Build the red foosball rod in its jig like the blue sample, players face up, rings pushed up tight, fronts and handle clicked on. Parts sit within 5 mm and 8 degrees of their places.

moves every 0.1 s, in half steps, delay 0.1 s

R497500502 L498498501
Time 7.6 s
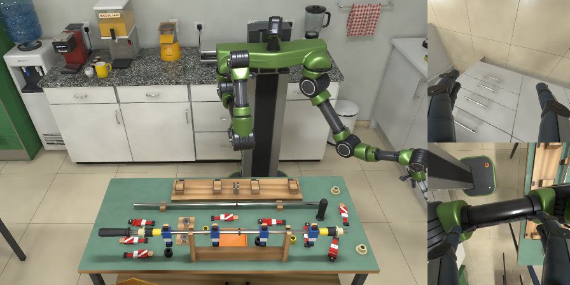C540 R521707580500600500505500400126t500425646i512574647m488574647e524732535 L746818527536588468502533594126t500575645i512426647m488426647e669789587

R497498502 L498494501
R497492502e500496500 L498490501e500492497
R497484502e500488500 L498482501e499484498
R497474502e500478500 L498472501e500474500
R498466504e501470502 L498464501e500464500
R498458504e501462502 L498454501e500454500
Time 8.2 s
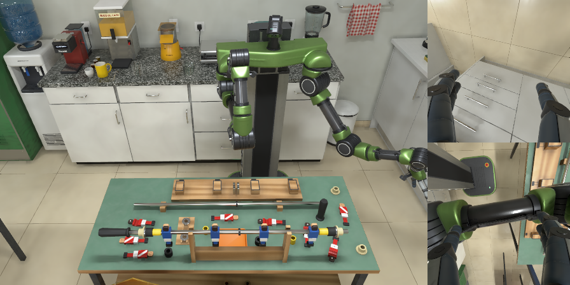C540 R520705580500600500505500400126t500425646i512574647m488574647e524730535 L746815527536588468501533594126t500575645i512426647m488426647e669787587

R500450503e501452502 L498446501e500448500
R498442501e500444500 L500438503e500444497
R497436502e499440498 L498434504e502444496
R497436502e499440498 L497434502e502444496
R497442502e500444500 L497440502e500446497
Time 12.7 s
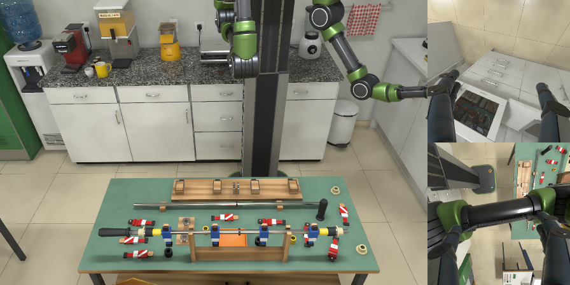C540 R521619580500600500505500400126t500425646i512574647m488574647e524644535 L746729527536588469501533594126t500575645i512426647m488426647e669701587

B501499500
B506494499
B514486497
B522477496
B528469495
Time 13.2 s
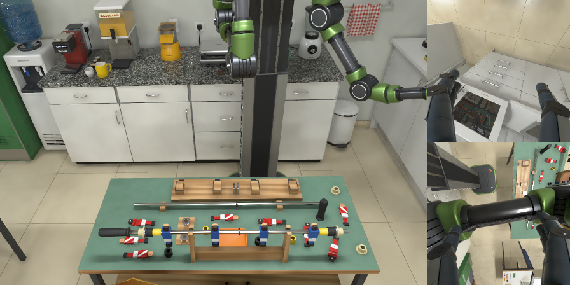C540 R518618578499600500505500400126t500425646i512574647m488574647e521644532 L743729523535588468502534594126t500575645i512426647m488426647e666701584

B534463493
B539458492
B542455492
B544453492
B544453491
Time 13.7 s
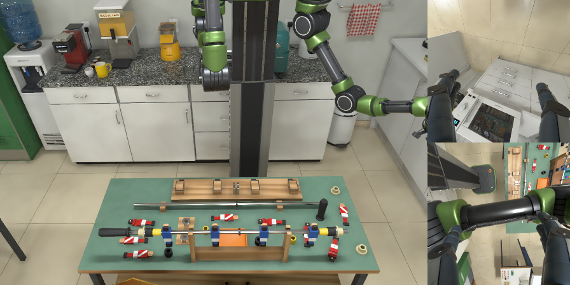C540 R492619556500600500502500400126t500425646i512574647m488574647e497644514 L716729495535588467505533594126t500575645i512426647m488426647e644701561

B543454492
B540457492
B536461493
B531467494
B525473495
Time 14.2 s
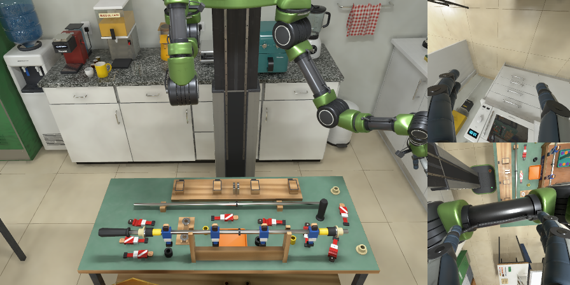C540 R467619535500600500499500400126t500425646i512574647m488574647e471644492 L689729468534588467507533594126t500575645i512426647m488426647e618701536

B518481496
B510490498
hold
hold
hold
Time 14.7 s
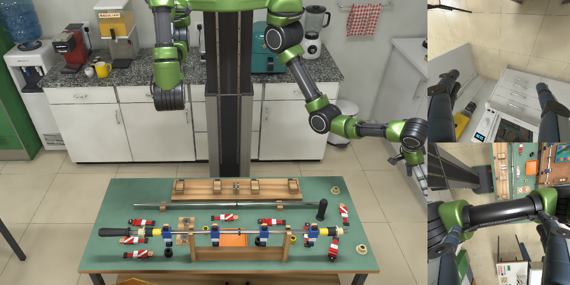C540 R459619529500600500498500400126t500425646i512574647m488574647e460643484 L680729460534588466508533594126t500575645i512426647m488426647e608701526

hold
hold
hold
hold
hold
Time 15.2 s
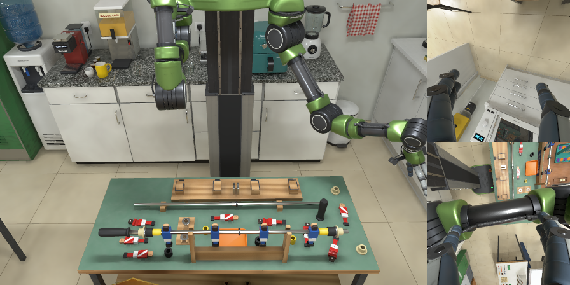C540 R460619529500600500498500400126t500425646i512574647m488574647e460644484 L681729460534588466508533594126t500575645i512426647m488426647e608701526

hold
R521506514513508490500t500503500i500497500m500497500 L483512498499514496500t500497500i500504500m500504500
R541516516528518481500t500512500i500489500m500489500 L460530488500532490500t500488500i500512500m500512500
R561522516542526469500i500488500m500488500 L430550479500556484500t500488500i500512500m500512500
R571522513547530463500t500511499i500489499m500489499 L409564472500572480500t500489500i500511500m500511500
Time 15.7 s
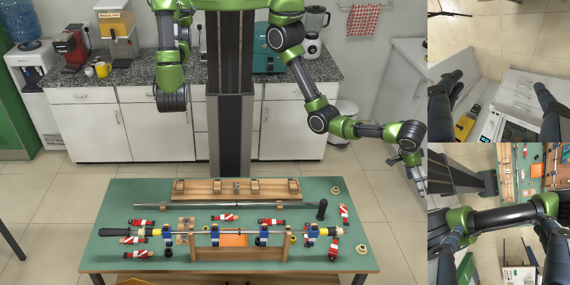C540 R465620531506599509493509401116t500433646i512566647m488566647e460647485 L678732459532587462519533592116t500568646i512434647m488434647e606703527

R581516510551532458500t500511499i500490499m500490499 L398572471500580477500t500489500i500511500m500511500
R588512505552532456500t500511500i500489500m500489500 L395576470500580477500t500489500i500511500m500511500
R592506497554532455500t500512500i500488500m500488500 L395576470498576478500t500489500i500511500m500511500
R593502488553532454500t500513500i500487500m500487500 L395576470498572481500t500489500i500511500m500511500
R591500479550532453500t500512500i500488500m500488500 L394576469498568481500t500489500i500511500m500511500
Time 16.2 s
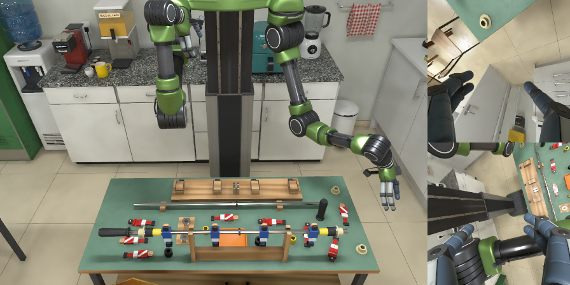C540 R483623533538584539480549415082t500450645i512549647m488549647e458668491 L657747451520583448569526568083t500551646i512451647m488451647e591716539

R589498471550532453500t500512500i500488500m500488500 L394578469498566481500t500489500i500511500m500511500
R586500463550534453500t500507500i500493500m500493500 L396578468498564481500t500489500i500512500m500512500
R583500457551534452500t500509499i500493500m500493500 L397580466499564483500t500488500i500512500m500512500
R580504453551534452500t500503500i500497500m500497500 L399580465499564483500t500488500i500512500m500512500
R576506451550534453500t500508499i500494499m500494499 L400582464499566483500t500494500i500504500m500504500
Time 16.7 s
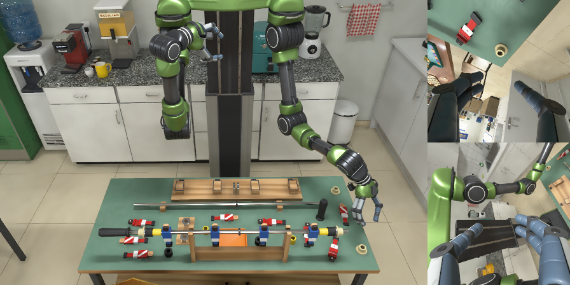C540 R502622526570549552485581443053t500465645i512535647m488535647e459691504 L635764444504581442595515528049t500534646i512468647m488468647e580721549

R572512446551534455500t500519495i500484497m500484497 L405582460498572481500t500490497i500508498m500508498
R568516444549536456500t500504500i500497500m500497500 L412582460497574480500t500496500i500504500m500504500
R562522443551536458500t500495502i500502501m500502501 L432570465498562484500t500491498i500507499m500507499
R557528443550538460500t500490503 L455556472497546487500t500482494i500515496m500515496
R551534445552538462500t500494501 L475532481t500497499i500503499m500503499
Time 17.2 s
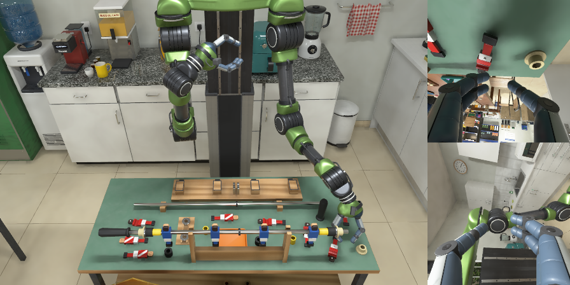C540 R518624514591505542505597478041t500471645i512529646m488529646e462711527 L617780435487582444598502480028t500522644i512477646m488477646e577722551

R546540446551540465500i500502500m500502500 L488516491t500506502i500497501m500497501
R539548449554542468500
R532556450555544472500 L498498501500502500500
R524564450554546478500
R517570451555546482500
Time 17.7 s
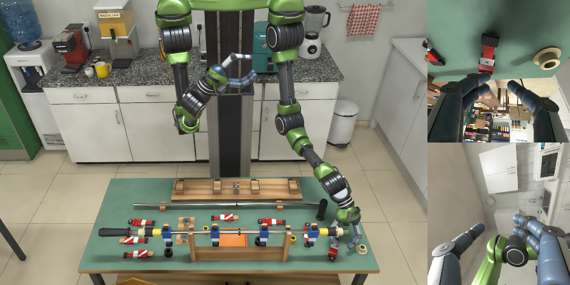C540 R527632502596473510526596511048t500467646i512532646m488532646e462723556 L615784433484582445596500472029t500524645i512477646m488477646e577722549

R510580451555548490500
R506588452558548495500
R500598454557548504500
R497604457557546511500
R492612461558544518500
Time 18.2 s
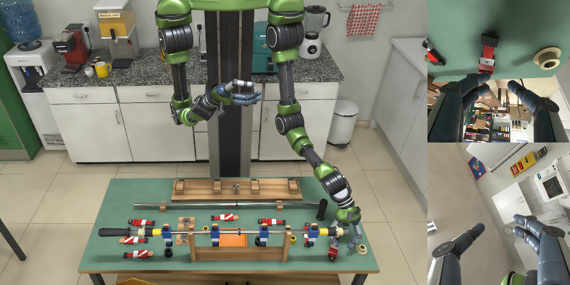C540 R529649490590473466539584536048t500467646i512532646m488532646e456726580 L615784433484582445596500472030t500524645i512477646m488477646e577722549

R492620463557542524500
R488626466556538529500
R488628471556536535500
R488632479555532541500
R486634486555528544500
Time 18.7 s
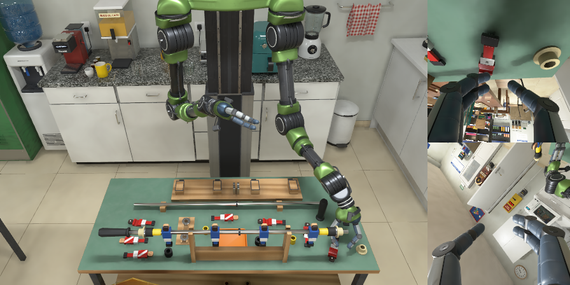C540 R527675481578509437538573557048t500467646i512532646m488532646e450725590 L615784433484582445596500472030t500524645i512477646m488477646e577722549

R485634491554522546500
R483630495554520549500
R484626500554516552500
R484620502554514552500
R485612507554510552500
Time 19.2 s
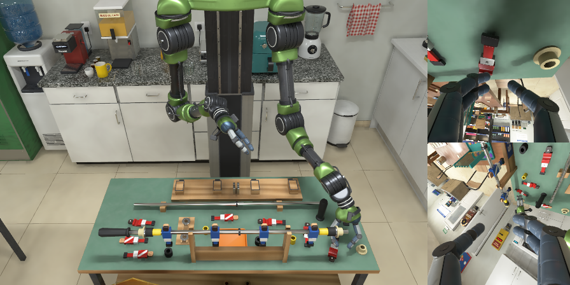C540 R523704479556556439526558577048t500467646i512532646m488532646e450726587 L615784433484582445596500472030t500524645i512477646m488477646e577722549

R485602510555508551500
R483590514555506551500
R481580515557504549500
R482566516558502551500
R484552518558500548500
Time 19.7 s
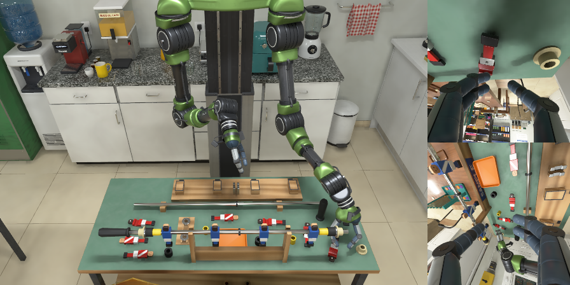C540 R520725481526590466513531594048t500467646i512532646m488532646e459726575 L615784433484582445596500472030t500524645i512477646m488477646e577722549

R485534517556500542500
R488520514548500536500
R491508512533500522500
R495502507517500512500
R497498505
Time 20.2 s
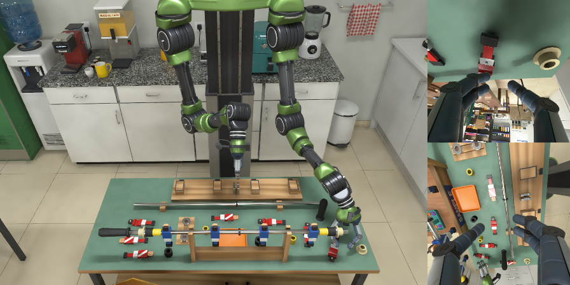C540 R517732484501600498509502600048t500467646i512532646m488532646e471723560 L615784433484582445596500472030t500524645i512477646m488477646e577722549

hold
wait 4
R497500502
L497496502
hold
hold
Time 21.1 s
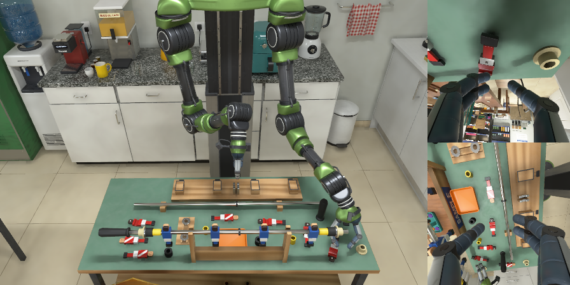C540 R517732485500600500509500600048t500467646i512532646m488532646e472723559 L615784433484582445596500472030t500524645i512477646m488477646e577722549

hold
L492510493
L487524487
L487530487
L491526495
R497498502 L496516511
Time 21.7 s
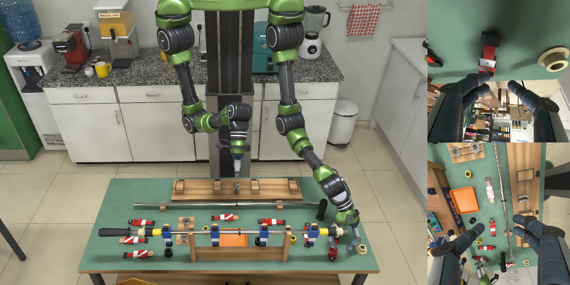C540 R517732485500600500509500600048t500467646i512532646m488532646e472723559 L614787432484582445596500472030t500524645i512477646m488477646e577721547

L500506526
L504504538
L507502541i500499501
L505502532
hold
